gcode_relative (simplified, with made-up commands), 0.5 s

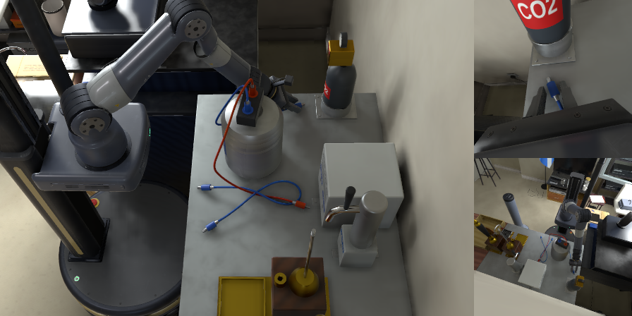R 625 248 799, 66 17 -73, 25 -97 -1, 30. Base. Camera 534 -818 2097, -6 55 -83, 100 4 -4

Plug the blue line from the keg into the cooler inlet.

G91 G1 X0.3 Y-0.1 Z0.0 A0.0 B0.0 C0.0 S0.0
